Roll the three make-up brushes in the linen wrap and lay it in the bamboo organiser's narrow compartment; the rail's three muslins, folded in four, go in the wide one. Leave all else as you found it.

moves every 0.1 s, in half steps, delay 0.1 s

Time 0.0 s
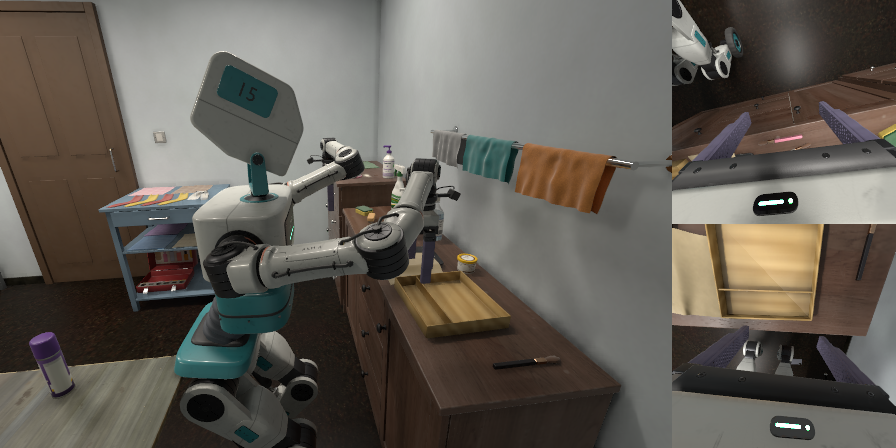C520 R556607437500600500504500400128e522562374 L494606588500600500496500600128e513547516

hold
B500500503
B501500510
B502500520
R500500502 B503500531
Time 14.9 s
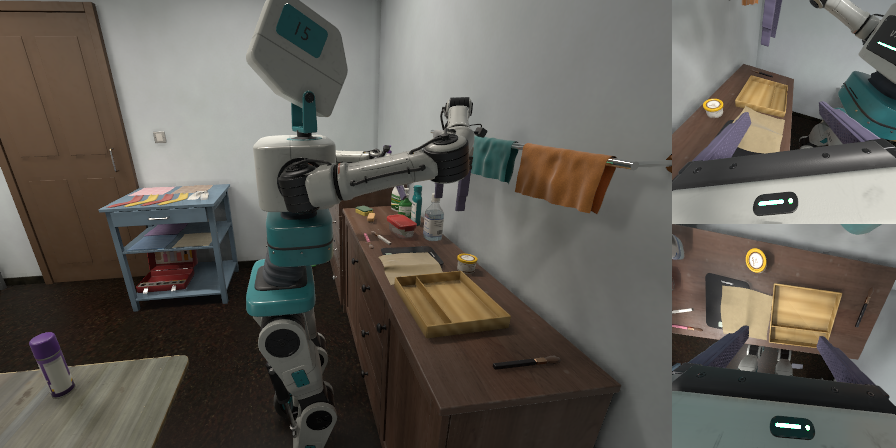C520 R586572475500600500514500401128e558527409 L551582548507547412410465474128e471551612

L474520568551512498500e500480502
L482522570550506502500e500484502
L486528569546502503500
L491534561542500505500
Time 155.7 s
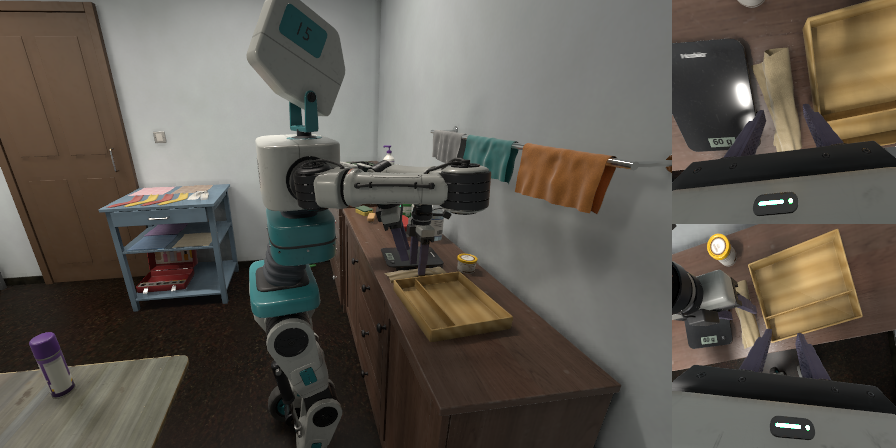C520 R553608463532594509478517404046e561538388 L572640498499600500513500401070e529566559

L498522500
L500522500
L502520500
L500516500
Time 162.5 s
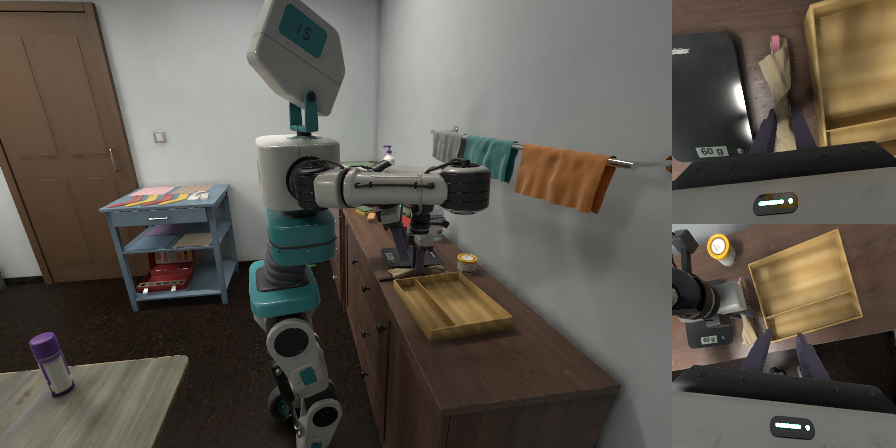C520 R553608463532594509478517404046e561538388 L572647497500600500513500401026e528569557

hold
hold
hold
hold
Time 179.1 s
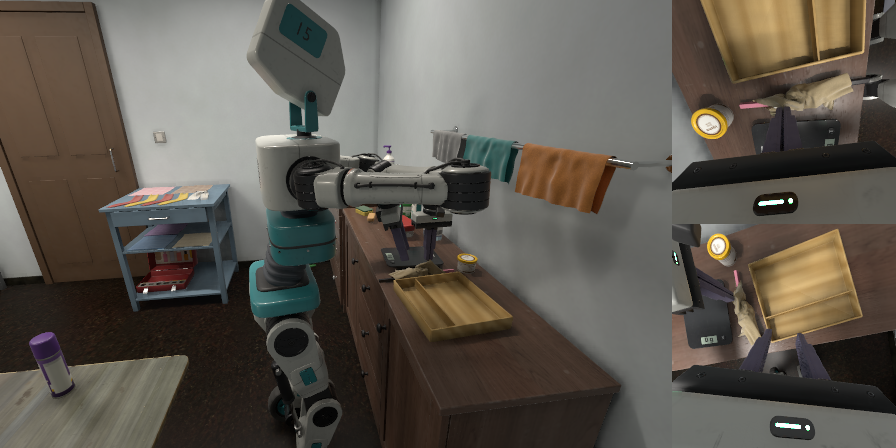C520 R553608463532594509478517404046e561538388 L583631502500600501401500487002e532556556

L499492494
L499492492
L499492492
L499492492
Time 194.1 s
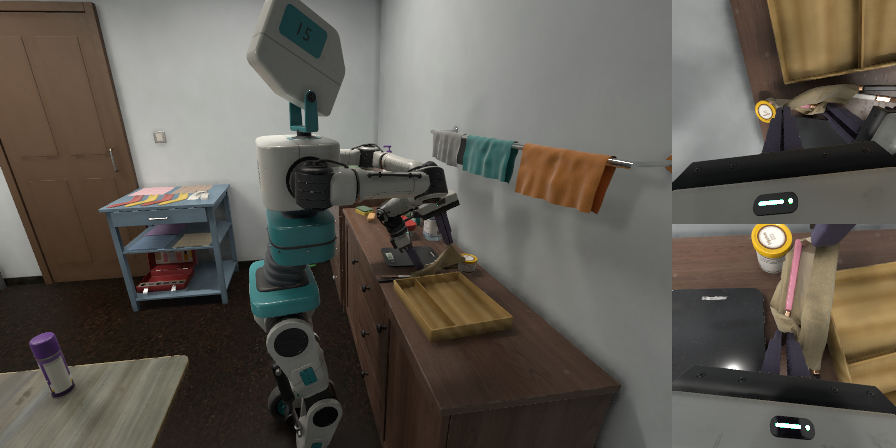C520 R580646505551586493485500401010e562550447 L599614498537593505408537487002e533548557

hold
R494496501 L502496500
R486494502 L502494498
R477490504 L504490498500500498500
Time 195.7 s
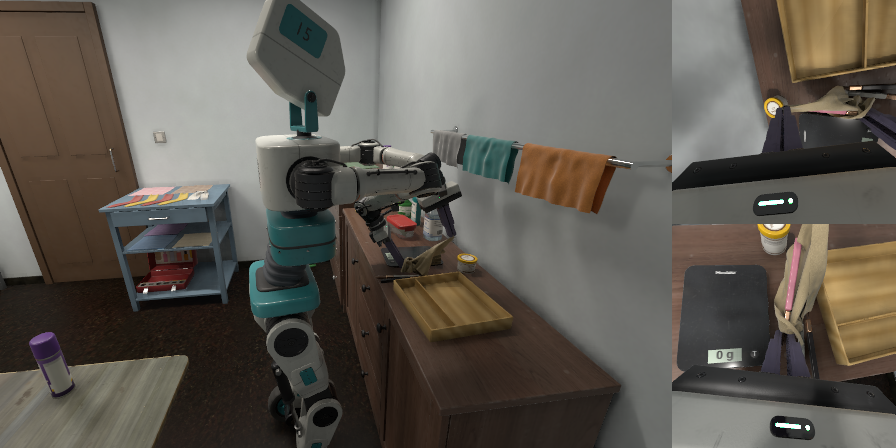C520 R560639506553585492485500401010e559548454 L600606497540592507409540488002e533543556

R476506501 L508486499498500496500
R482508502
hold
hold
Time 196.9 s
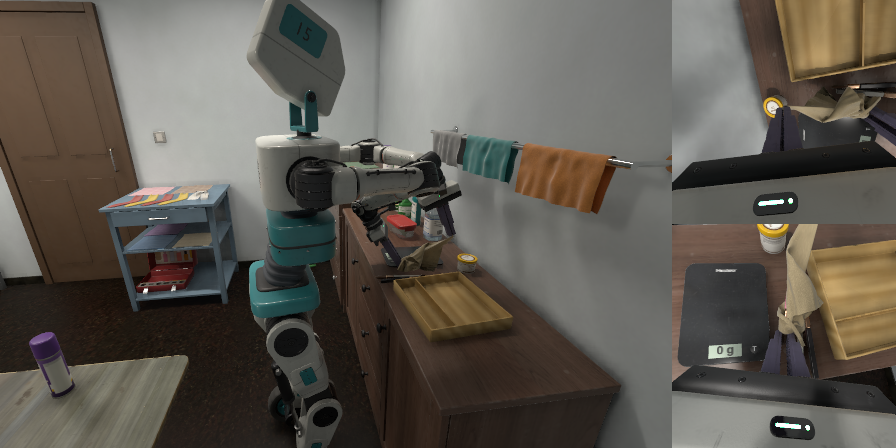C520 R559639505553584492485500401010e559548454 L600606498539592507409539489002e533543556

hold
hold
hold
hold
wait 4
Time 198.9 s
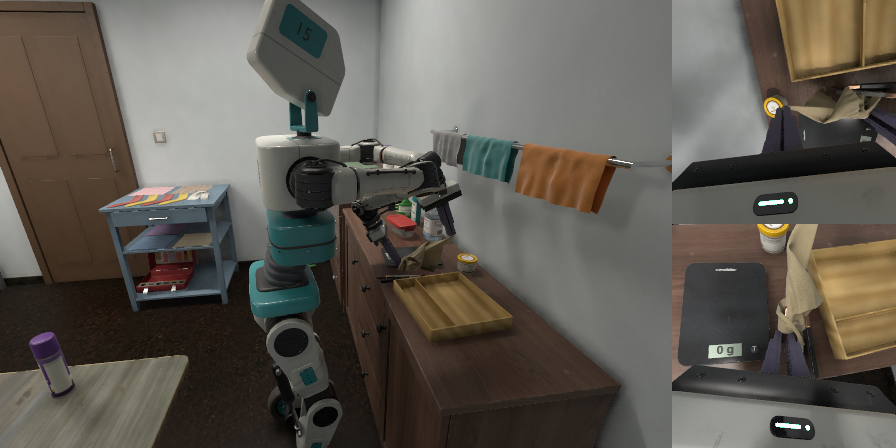C520 R559639505553584492485500401010e559548454 L600606498539592507409539489002e533543556

hold
hold
R488508503 L510490499
R490506503 L508492499
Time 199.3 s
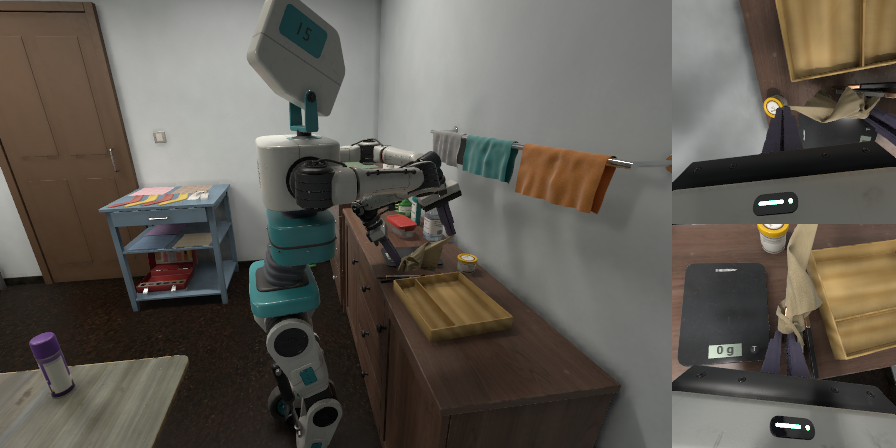C520 R559639505553584492485500401010e559548454 L600606498539592507409539489002e533543556

R492504501 L506492499
R494502501 L506494499
R496502502 L506494499
L506496501
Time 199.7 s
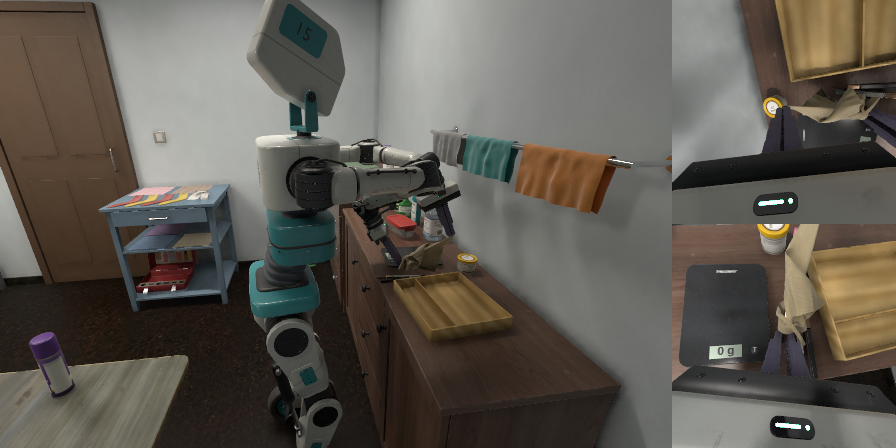C520 R560638506552585492485500401010e559547454 L599606498540592507409540489002e533543557

hold
L506494499
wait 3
R496496502502492504500 L504496498498500498500
R496486502501482506500 L504498498498500500500
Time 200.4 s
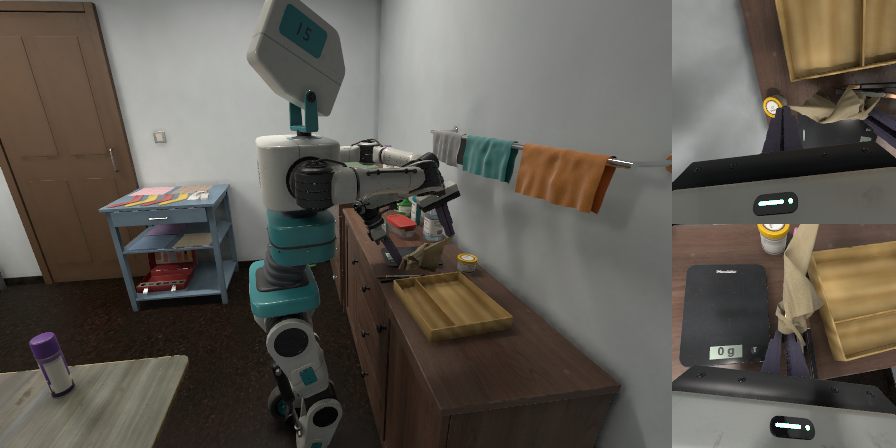C520 R560638506552585492486500401010e560546453 L599606498540591507409540489002e533544557

R498480500499474506500 L502500498498500502500
R498478500499470506500 L500502498498500504500
R500478502499468506500 L498506500497500506500
R500478502500468504500 L498508500499500508500
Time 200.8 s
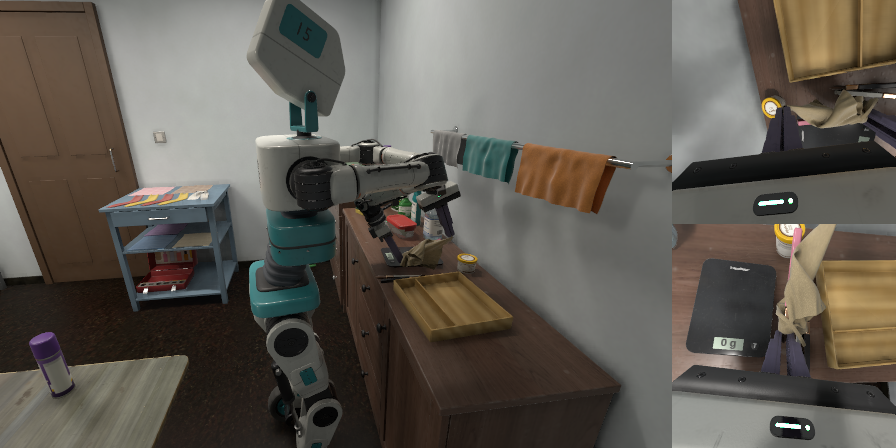C520 R560633506549587503506500400010e562540446 L599607498537593505408537488002e533544557

R498480500500468504500 L498508500499500508500
R494484497500468504500 L496508500499500506500
R492486499500468504500 L496510502499500506500
R490486499500468504500 L496510502499500508500
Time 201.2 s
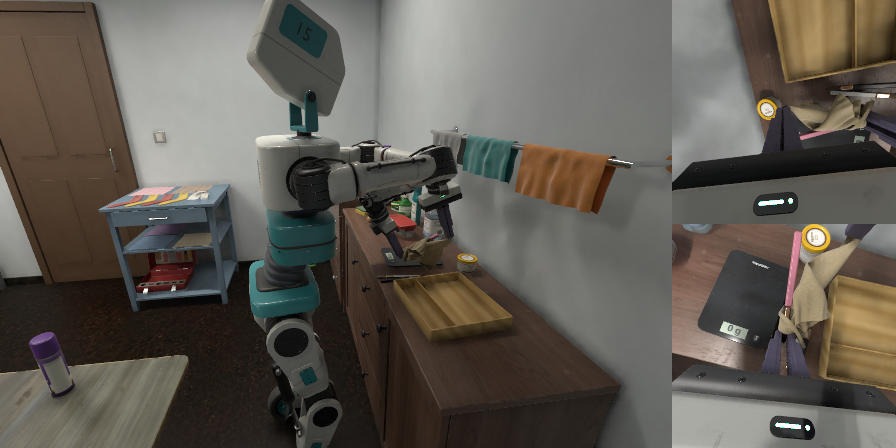C520 R559629505545588514531500405010e564535438 L598609498532595505406532488002e533545556

R488488497498470504500 L496510500499500508500
R490488497498470502500 L494510499499500508500
R490490499498468502500 L496510500499500508500
R490490499500468504500 L496510500497500508500
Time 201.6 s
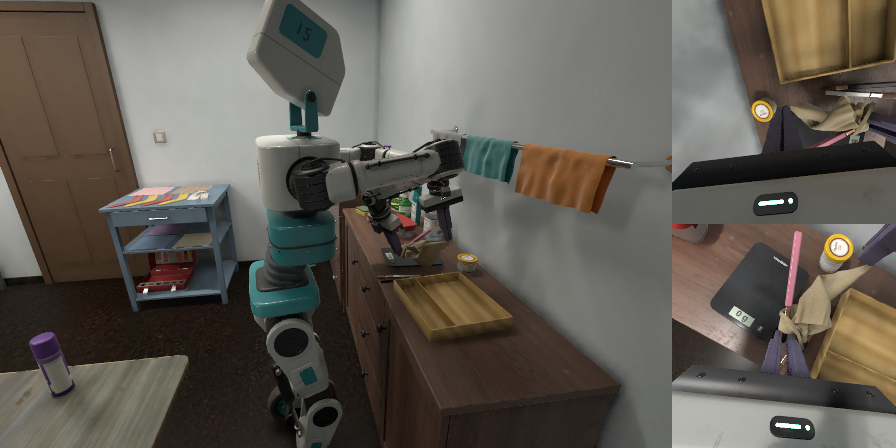C520 R556626505538589523553500415010e565531432 L597611498526597504404526488002e534546554

R492492497500468504500 L496510502499500506500
R492492497498468502500 L498510502499500506500
R492492497498470502500 L496510500499500508500
R490494497498470502500 L496510500499500508500
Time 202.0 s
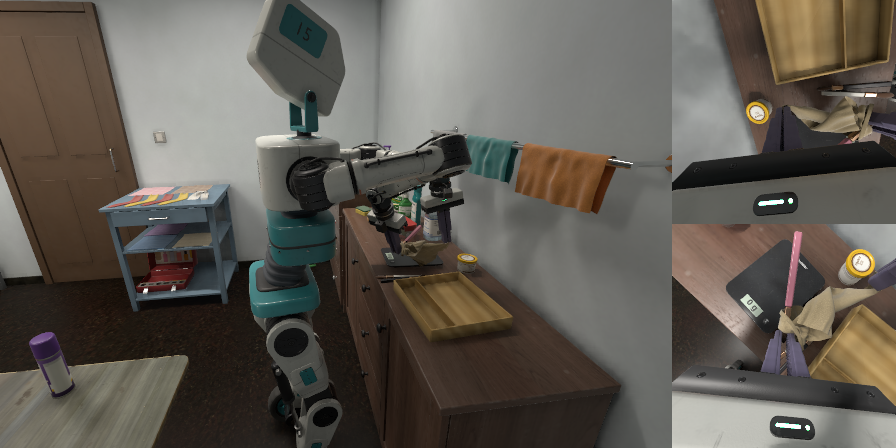C520 R554624505530590531572500431010e566527425 L597613498520598503403521487002e534547553

R492494499498468502500 L496510502499498508500
R492494499498470502500 L496510502499500508500
R494496497500476502500 L498508500
R496498498500484502500 L500504500500500502500
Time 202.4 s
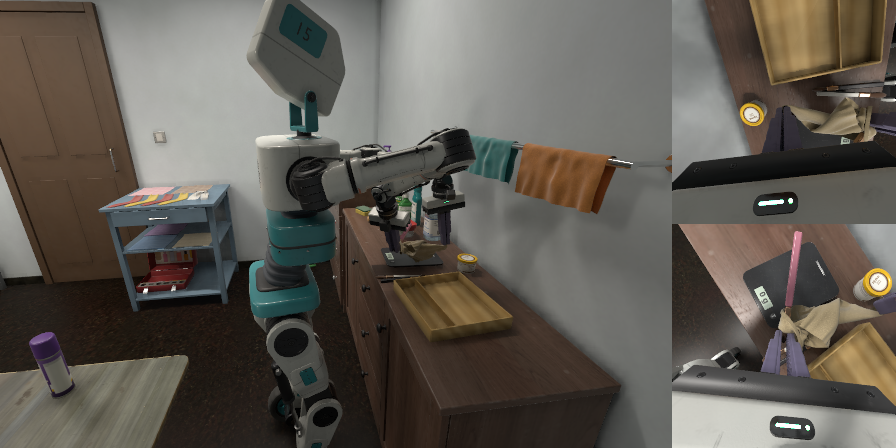C520 R553623504521591535586500449010e565525420 L596616498514599503402515487002e534548551

L500502500
hold
hold
hold
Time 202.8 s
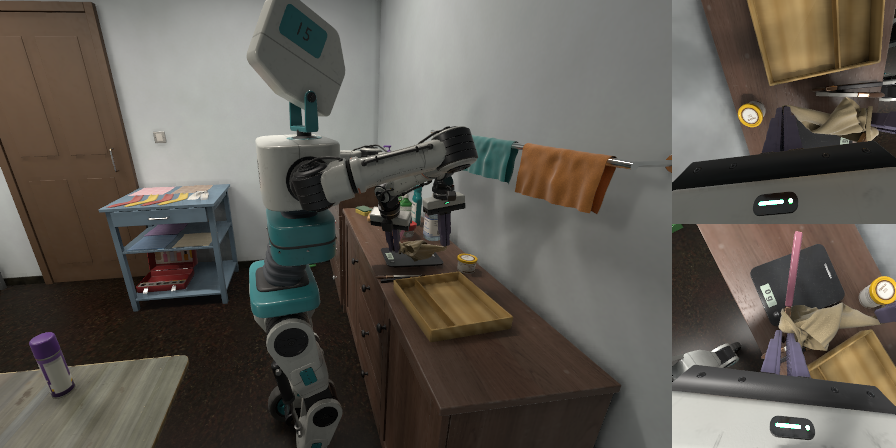C520 R552623504519591536588500453010e565524419 L595616498514599503402514487002e534548551

hold
hold
hold
hold
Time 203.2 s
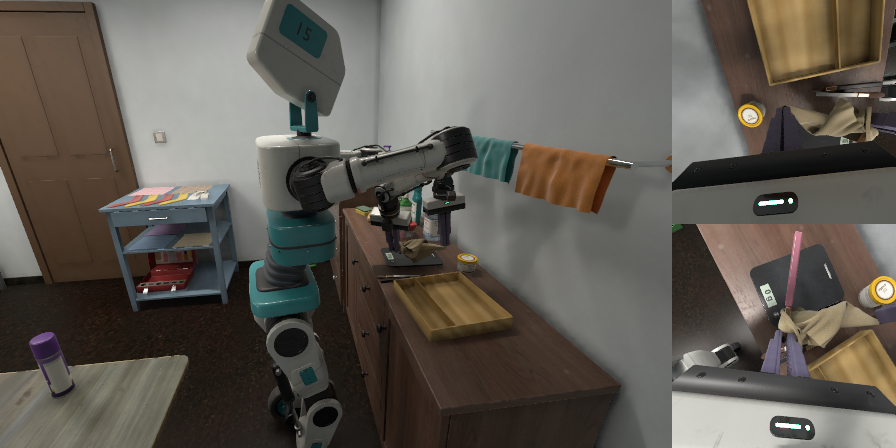C520 R552623504519591536588500453010e565524419 L595616498514599503402514487002e534548551

hold
R498500502 L502500500
L506500501
R496500500 L508500499500500498500
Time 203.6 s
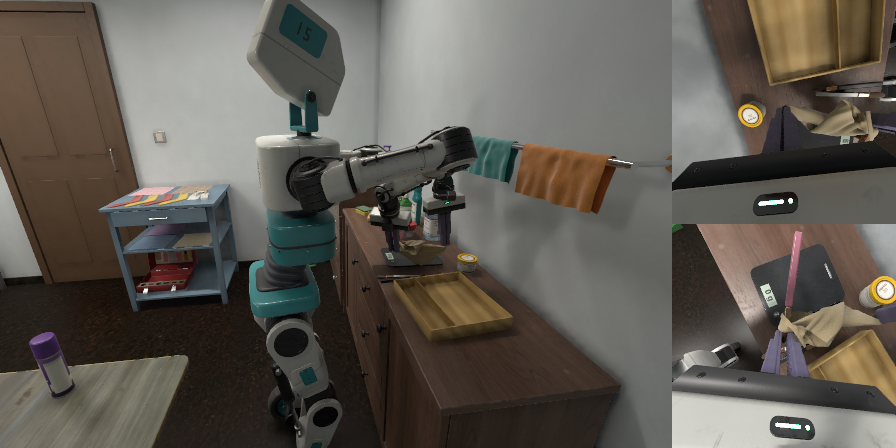C520 R552623504519591536588501453010e565524420 L596616498514599503402514487002e534548550

R496500500 L508498497
R494500501 L508498497500500496500
R494502501500498500500 L510498499
R494502501 L510500499500500496500
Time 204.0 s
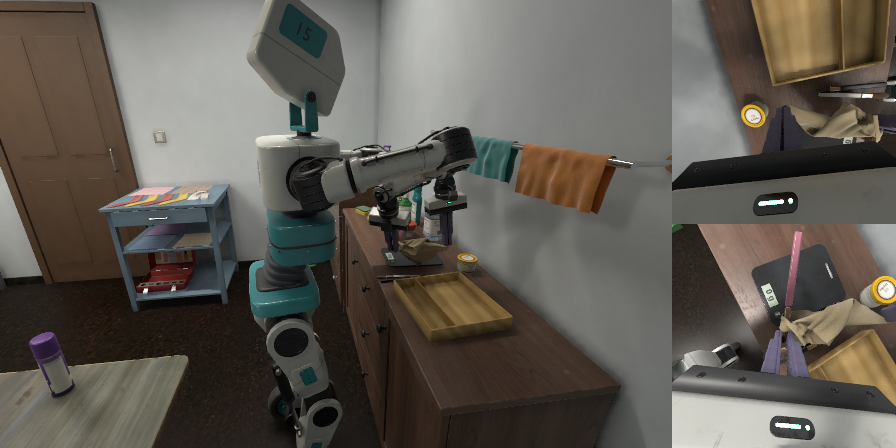C520 R551623504519591536588500453010e565525420 L598616498516599503402516487002e535548550

R494500501 L508500497
R494500501500500500500 L508498497500500496500
R494500501 L510498499
R492500501 L510498499
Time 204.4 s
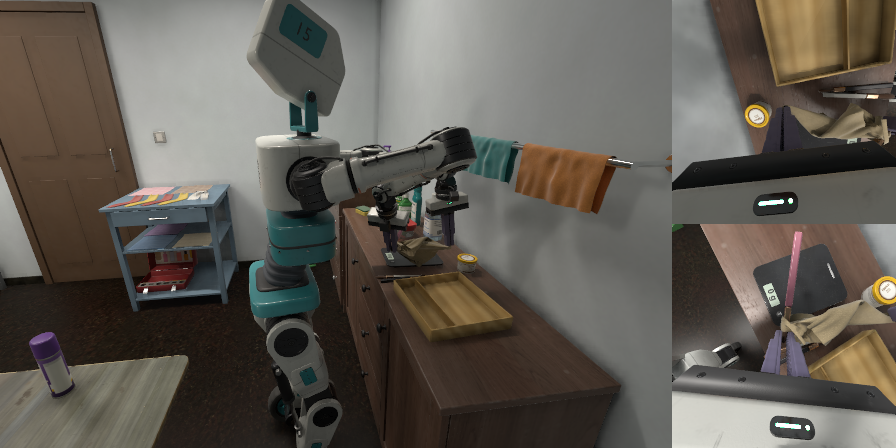C520 R550623504519591536588500453010e565525421 L600616498518598503402518487002e535548549

R492500501 L510500497498500496500
R494502501 L510498497
R492502501 L510498497500500496500
R492500501 L512498497500500496500
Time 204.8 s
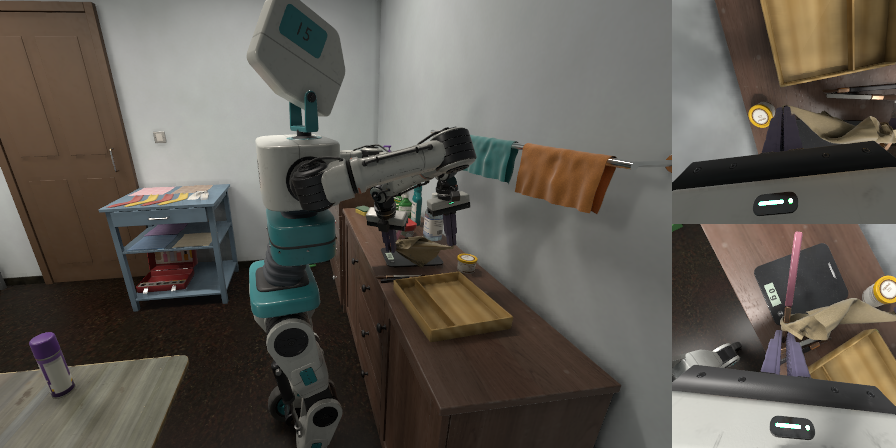C520 R549623504519591536588500453010e565525421 L601615497519598503403520487002e535548548

R492500503 L510500497500500496500
L508500499
L508498501500498496500
R492500501
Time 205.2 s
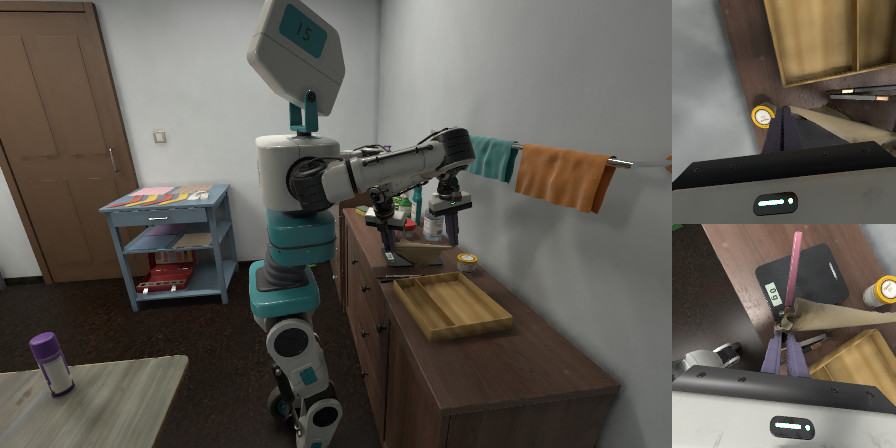C520 R549623505520591536588499453010e565525422 L603615497521598503403521487002e535548547

hold
hold
hold
hold
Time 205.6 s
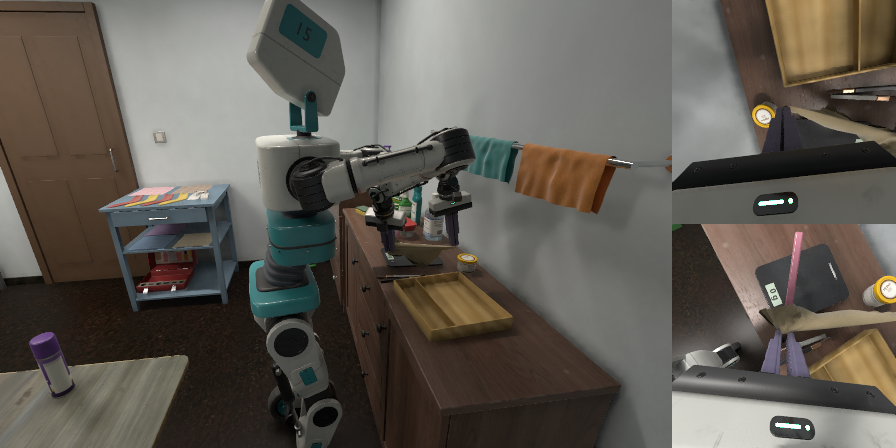C520 R549623505520591536588499453010e565525422 L603615497521598504403521487002e535548547

hold
hold
hold
hold
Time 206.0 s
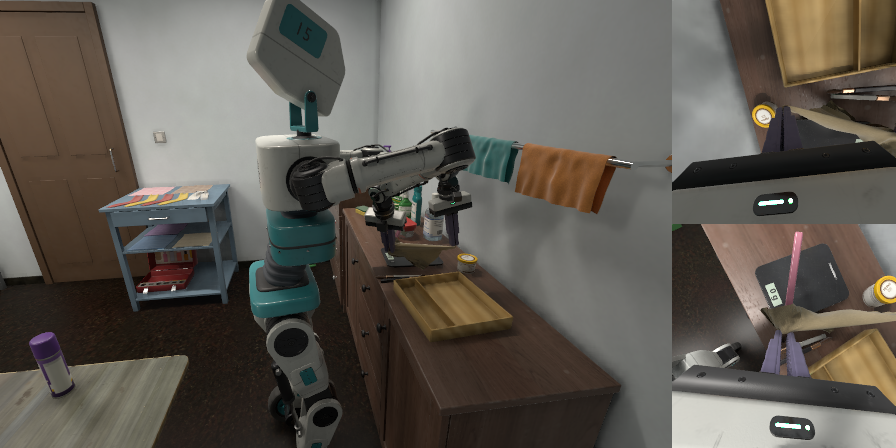C520 R549623505520591536588499453010e565525422 L603615497521598504403521487002e535548547

hold
hold
hold
hold
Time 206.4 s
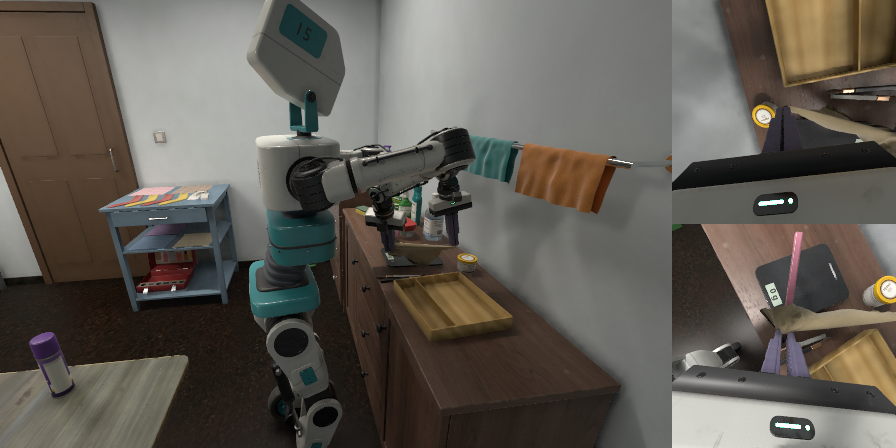C520 R549623505520591536588499453010e565525422 L603615497521598504403521487002e535548547

hold
hold
hold
hold
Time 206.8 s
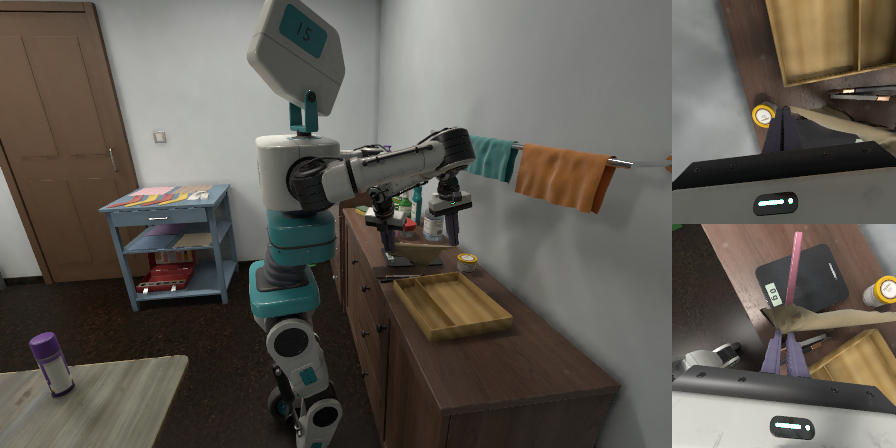C520 R549623505520591536588499453010e565525422 L603615497521598504403521487002e535548547

hold
hold
hold
hold
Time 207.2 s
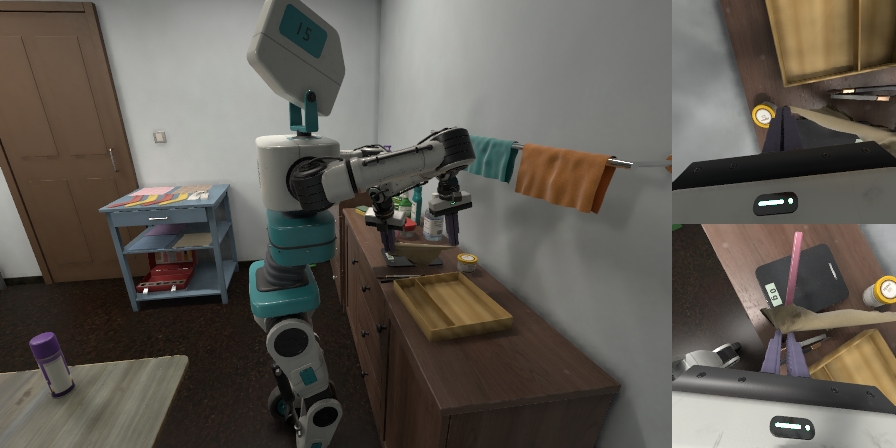C520 R549623505520591536588499453010e565525422 L603615497521598504403521487002e535548547

hold
hold
hold
hold
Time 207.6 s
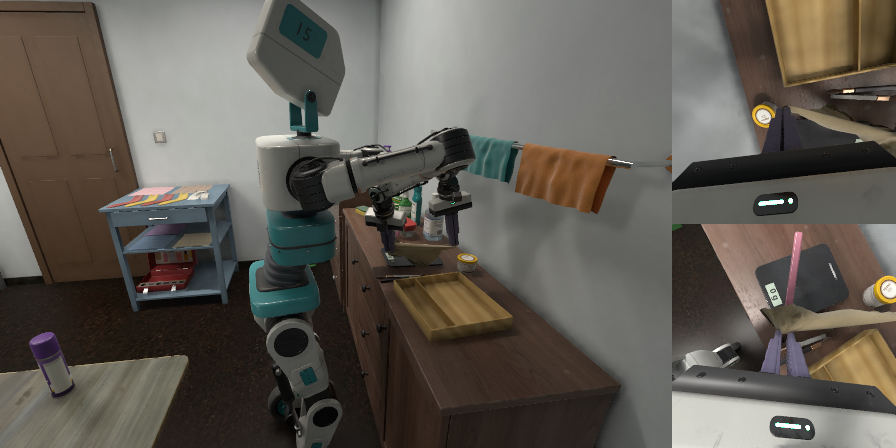C520 R549623505520591536588499453010e565525422 L603615497521598504403521487002e535548547

hold
hold
hold
hold
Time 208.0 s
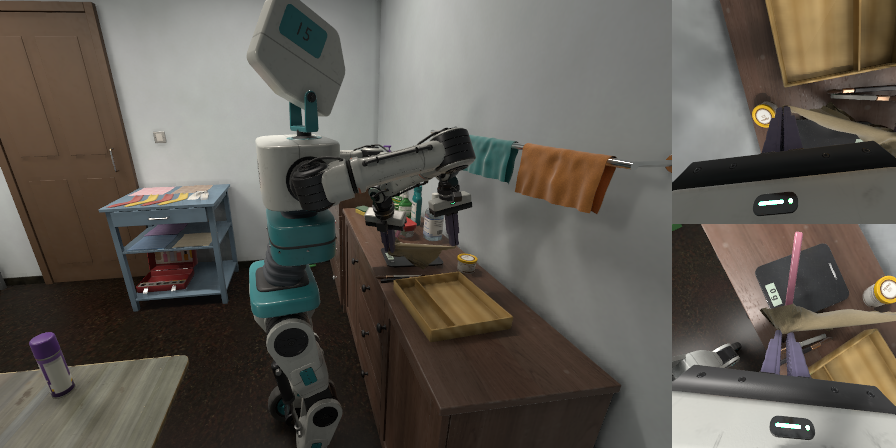C520 R549623505520591536588499453010e565525422 L603615497521598504403521487002e535548547

hold
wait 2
L506500499
hold
R492502501
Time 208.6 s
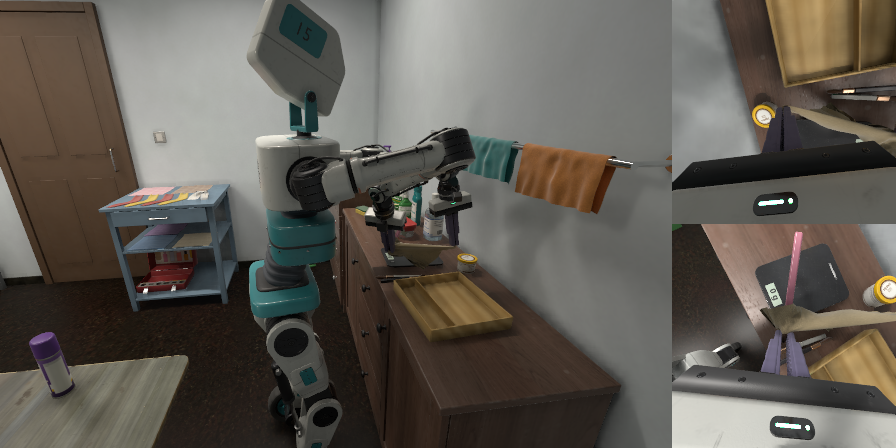C520 R549623505520591536588499453010e565525422 L603615497521598504403521487002e535548547

R490502501 L506498501
R488502503 L508498501498500496500
R488500503 L508498499
R486500502
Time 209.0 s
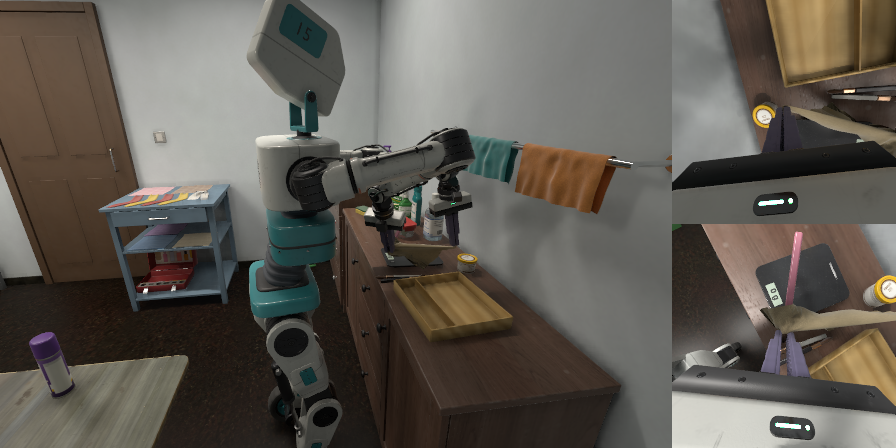C520 R548623505520591536588499453010e565525423 L603615497522598504403522487002e535548547

R486502502 L508498499
R486502502 L508498499501500494500
R484502502 L510498499
hold
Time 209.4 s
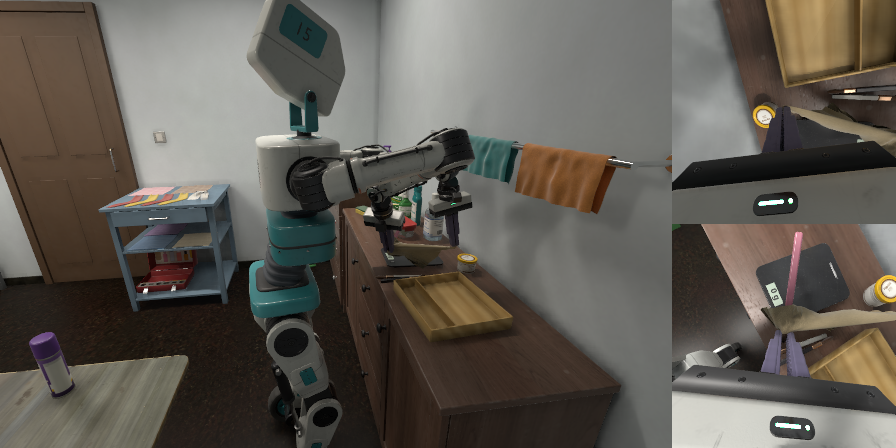C520 R548623505521591536588499452010e565525423 L603616497522597504403523488002e535548547

R481502504 L510496499
L510496499499498494500
R481502504 L512496499
R500500500500498502500 L502498502498500498500
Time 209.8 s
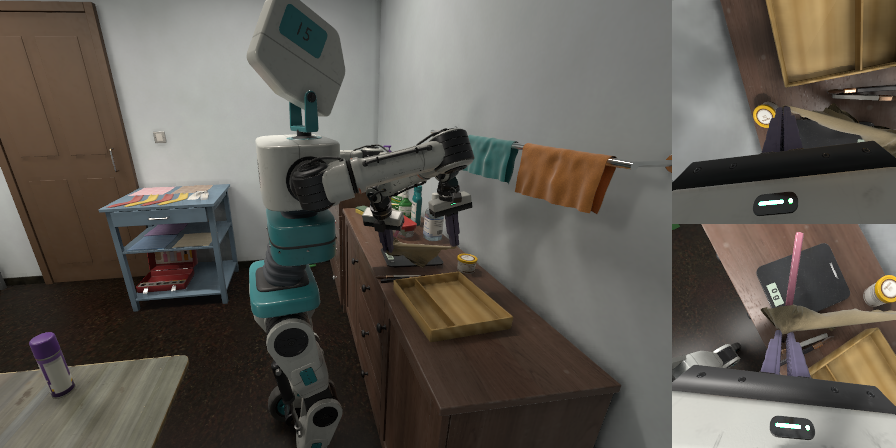C520 R547623505521591535588498452010e565526424 L603616497522597504403523488002e535548547

hold
hold
hold
hold
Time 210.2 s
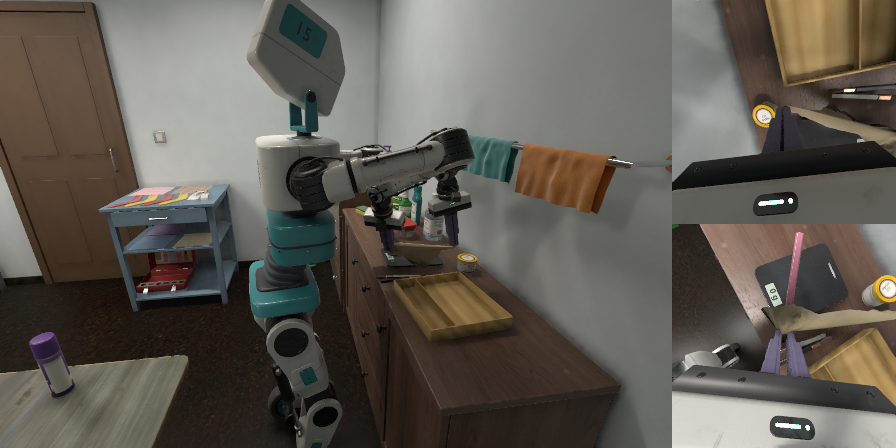C520 R548623505521591535588498452010e565525423 L603615497522597504403522488002e535548548

hold
hold
hold
hold
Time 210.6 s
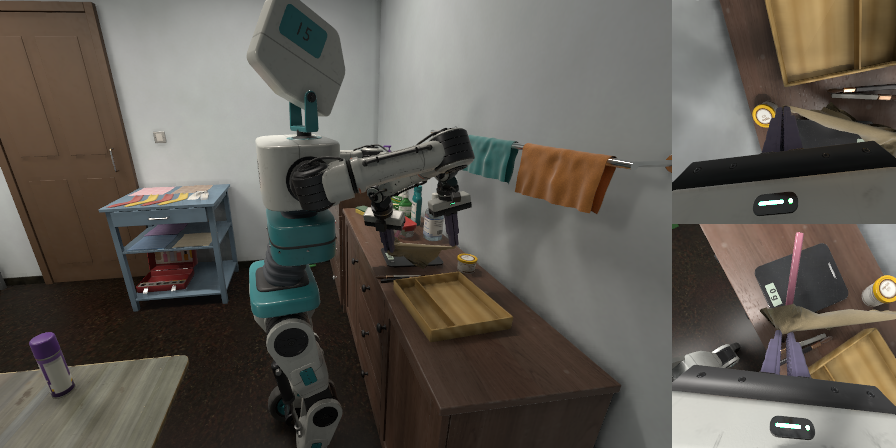C520 R548623505521591535588498452010e565525423 L603615497522597504403522488002e535548548

hold
hold
hold
hold
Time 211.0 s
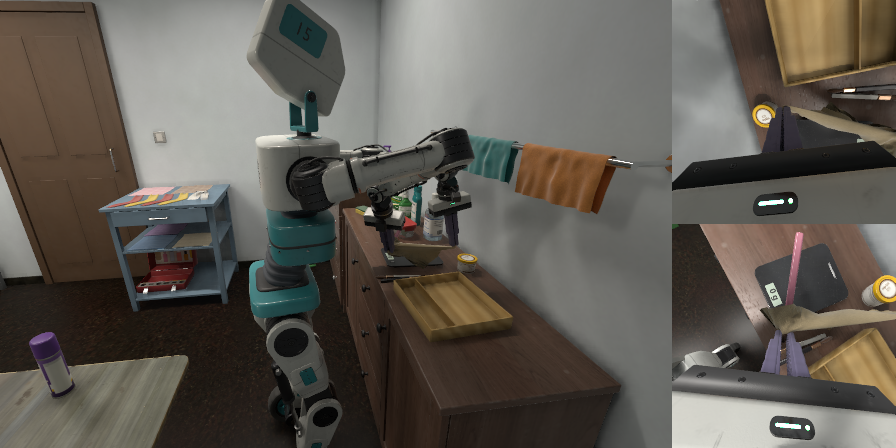C520 R548623505521591535588498452010e565525423 L603615497522597504403522488002e535548548

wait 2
R498500500504494504500 L496484500497496492500
R504500496506494505500 L484468502493496487500
R513496495506496501500 L475456503492496485500
R519494494506496499500 L471450505491494487500
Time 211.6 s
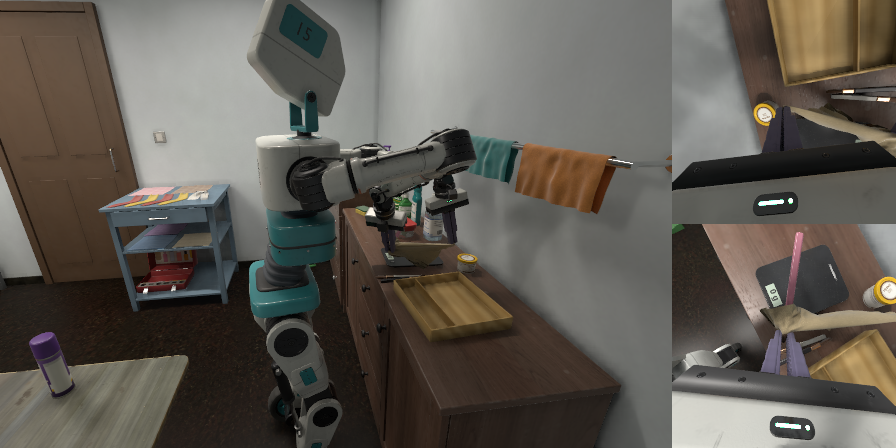C520 R549623504519591538589501454010e565526419 L600611497528596502405528486002e533546556

R521492492506498499500 L473446507489492489500
R523490492506500499500 L475444509487490490500
R523486492506500499500 L479442510485488492500
R521484492504500496500 L481442510483488492500
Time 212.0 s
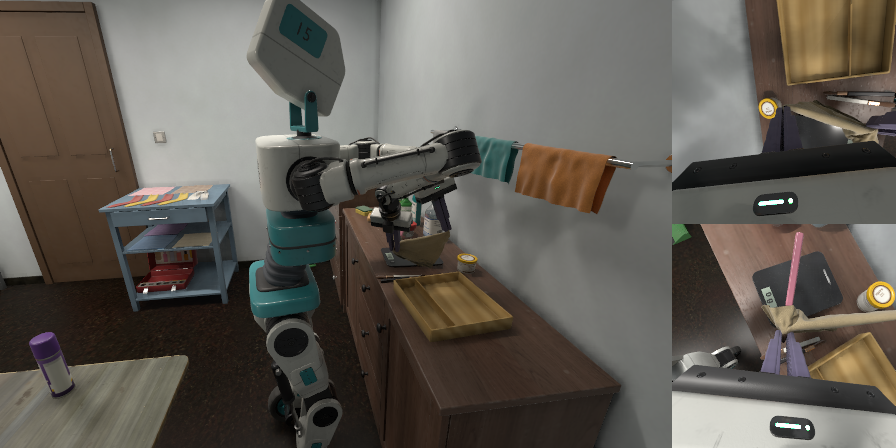C520 R554621503519588543589502455010e565525412 L595599499537593495409535476002e529541567

R519484490504500496500 L483440510483488492500
R517482492504500496500 L485440512483488492500
R517480492506500499500 L483442510483488492500
R517480492506500499500 L481442508483488492500
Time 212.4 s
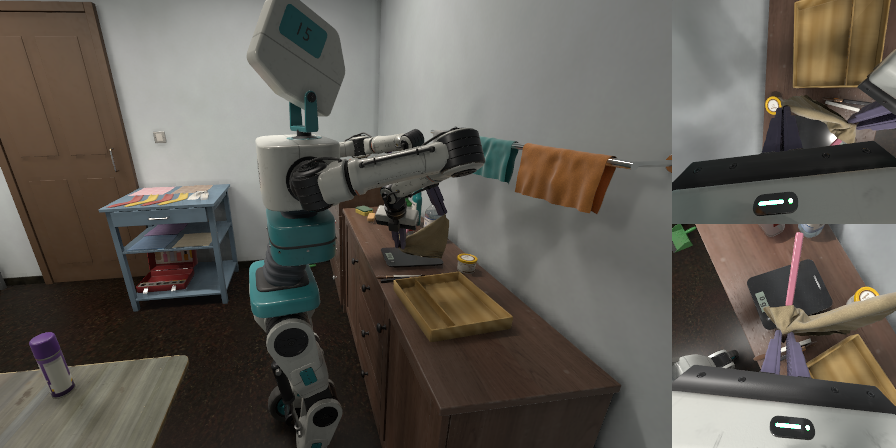C520 R558617501521586546590502456010e564524406 L591585501544589486415537463002e524539576

R515482492504500498500 L477442508485486492500
R515482492502500498500 L473444507485484492500
R517480492502502498500 L471446507485482494500
R517480492504500498500 L467448506485482494500
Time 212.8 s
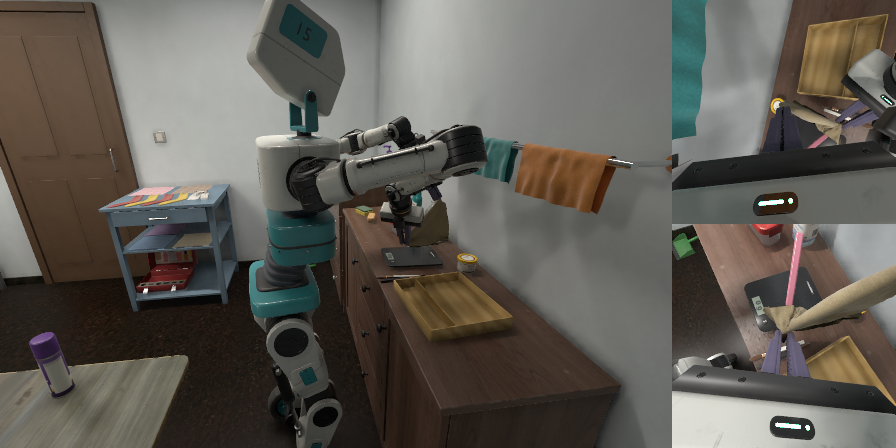C520 R562613499522585549590502456010e562522400 L585572503552584481422537449002e520536582

R515482492504500498500 L463450504485482494500
R513480491502500498500 L461452504485482494500
R513480491502500498500 L461454504485484494500
R513482491502500498500 L461456504487484494500
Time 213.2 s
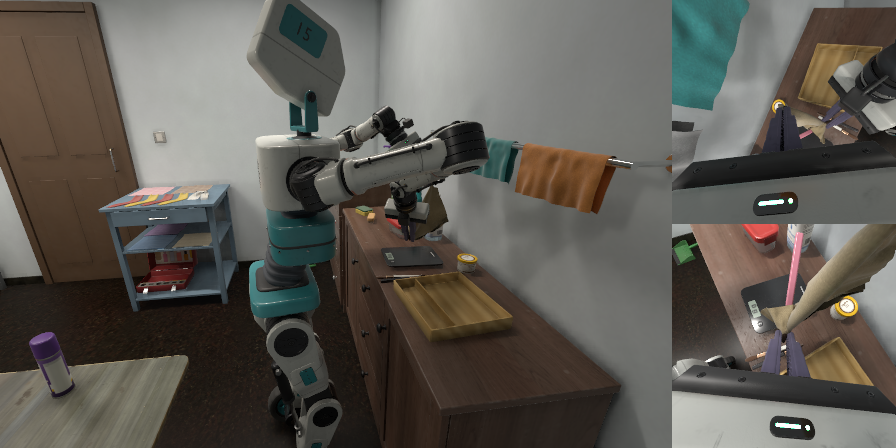C520 R565608497523583551590502456010e560520395 L577561504558578479432533435002e516533587

R511486493 L468466502488488497500
R507492495 L480480500492492499500
R504498498 L492490501
R502500500500500500500 L498496500
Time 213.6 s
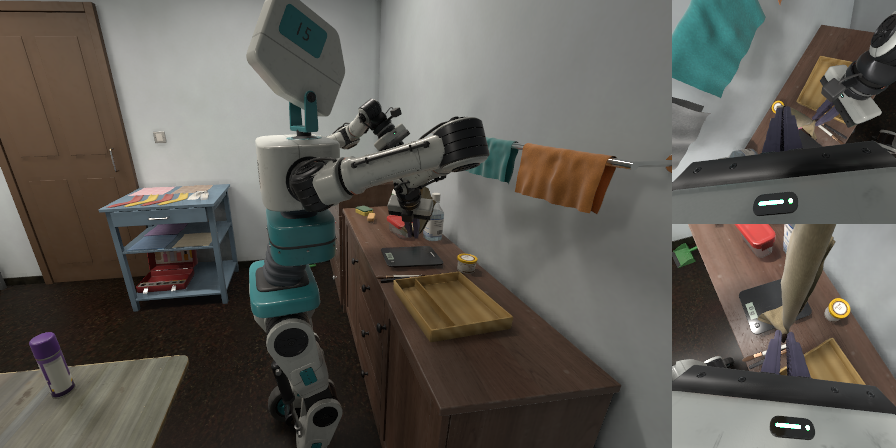C520 R567605496524582551590502456010e559518393 L571555504562575478438529427002e514531588

hold
hold
hold
hold
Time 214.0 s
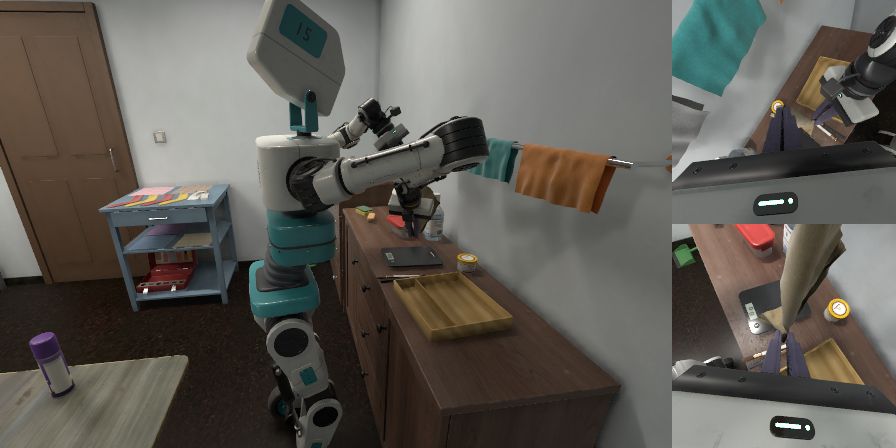C520 R567605496524582552590502456010e559518393 L571555504562576478438529427002e514531588

hold
hold
hold
hold
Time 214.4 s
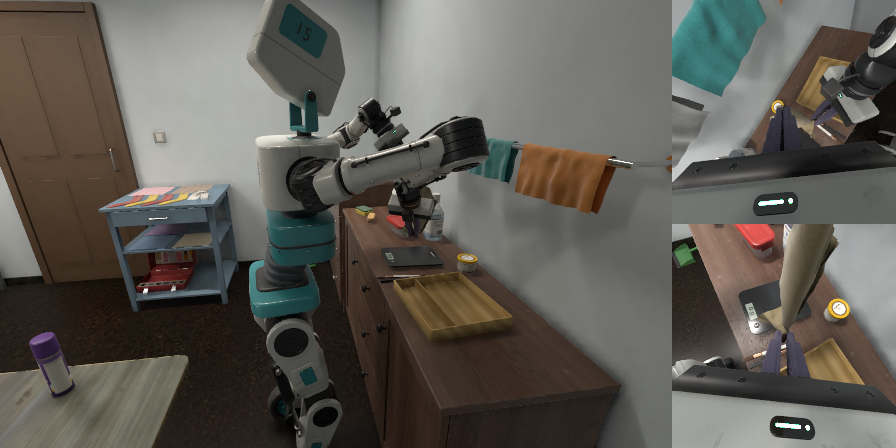C520 R567605496524582552590502456010e559518393 L571555504562576478438529427002e514531588

hold
hold
hold
hold
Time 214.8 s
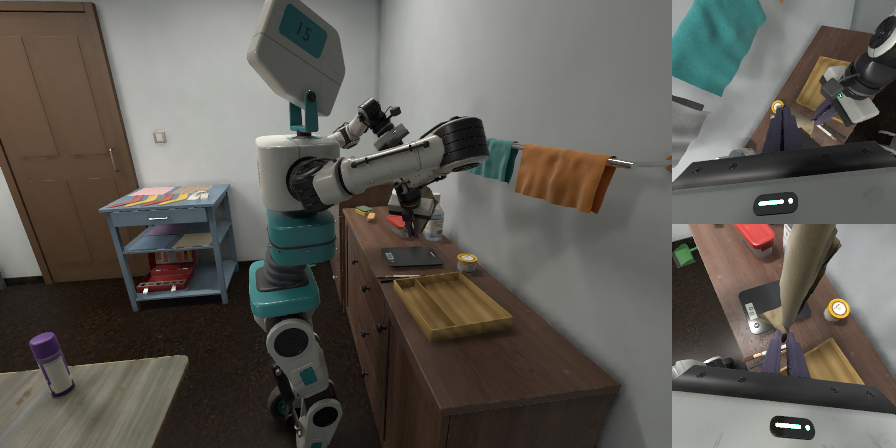C520 R567605496524582552590502456010e559518393 L571555504562576478438529427002e514531588

hold
hold
hold
hold
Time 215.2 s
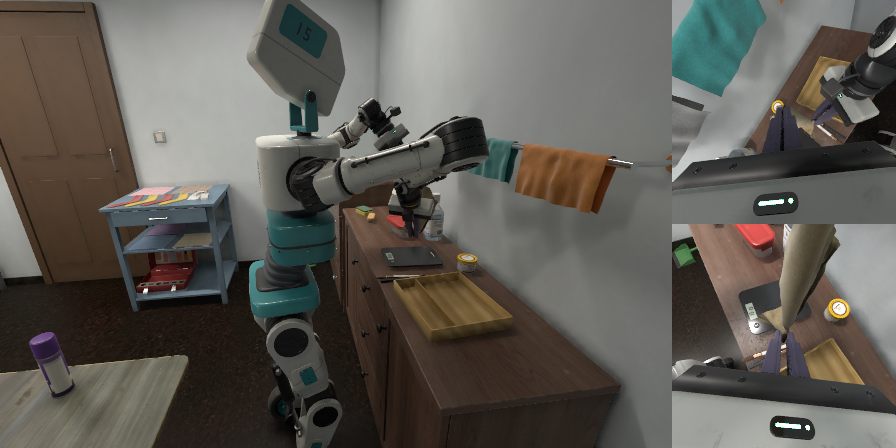C520 R567605496524582552590502456010e559518393 L571555504562576478438529427002e514531588

hold
hold
B500500498
B500500493
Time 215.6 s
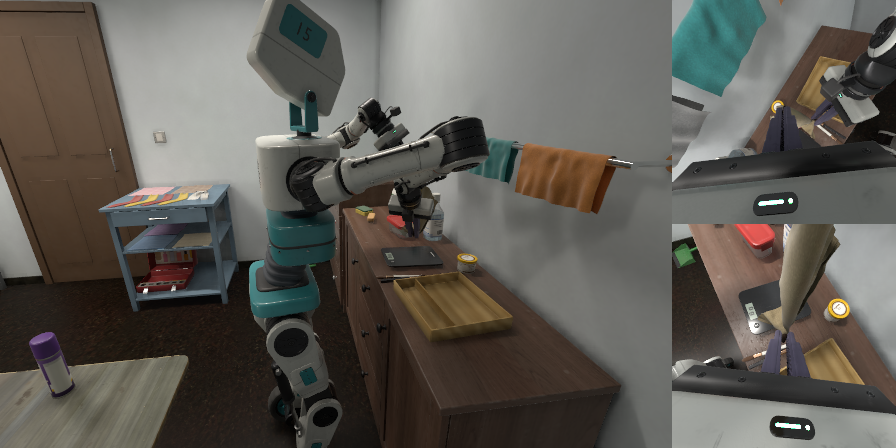C520 R567605496524582552589502455010e559518393 L571555504562576478438529427002e514531588

B500500486
B500500478
R500500498 L500498498 B500500472
B500500466
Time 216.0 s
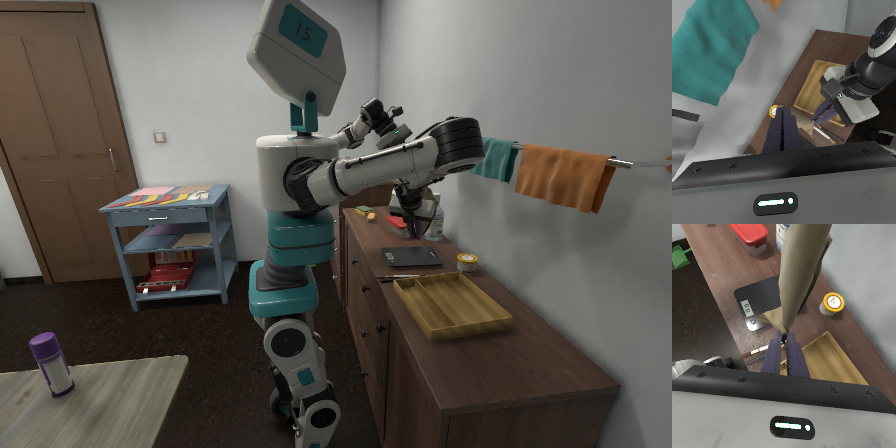C520 R568605489527582550586502450010e553518387 L573555497560576474433529431002e521531584

R500502498 B500500460
B500500454
B500500449
B500500444
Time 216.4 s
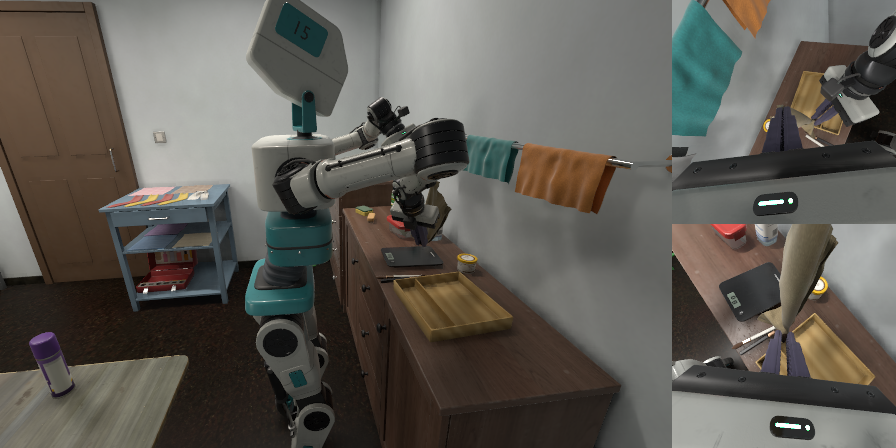C520 R570605474534582546579502438010e540519375 L575555481556576466424529441002e536530575

R500500500500502500500 B500500439
L500498498 B500500434
B500500430
B500500427
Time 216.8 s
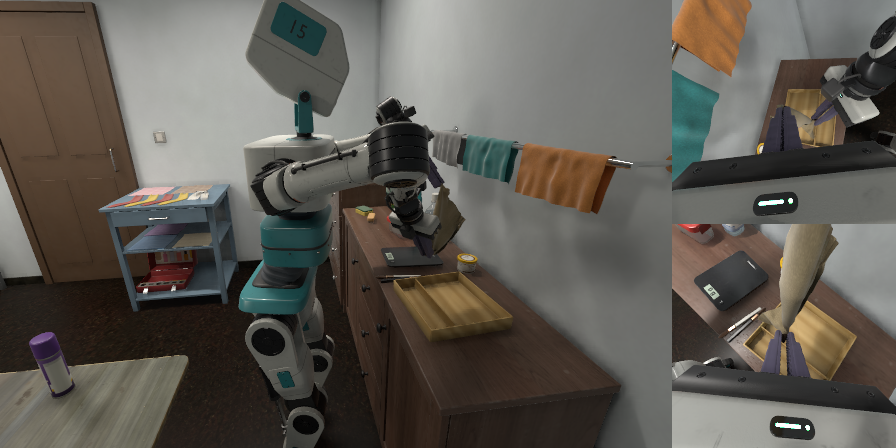C520 R567605452543582538564502423010e519519361 L574555458548576455414529458002e555530557

B500500425
B500500422
L498500500 B500500420
R500502498 B500500419
